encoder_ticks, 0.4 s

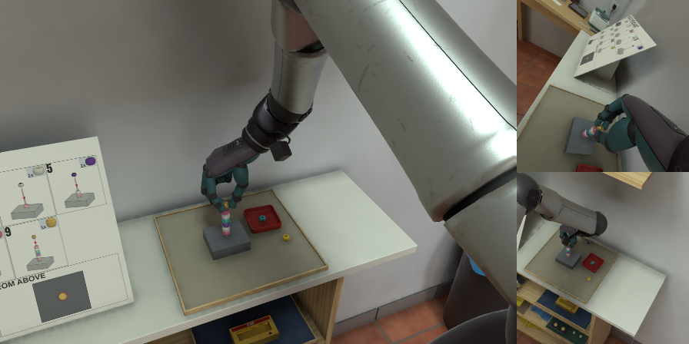R joints 6 64 -21 76 -108 -58 54, 617 -63 117, 0 0 -100, 48 88 0, 5, tips 15 36 124, 24 56 125, 6 57 125, -10 40 61, -20 39 55. Torso joints 810. Camera 70 244 630, 67 -47 -57, -56 -83 2
2112,2781,1814,2916,820,1386,2667,5,15,36,124,24,56,125,6,57,125,-10,40,61,-20,39,55,810

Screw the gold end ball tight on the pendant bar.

2035,2683,1852,3146,1282,1778,2732,0,17,46,121,22,50,123,6,52,123,-10,40,58,-21,40,52,811
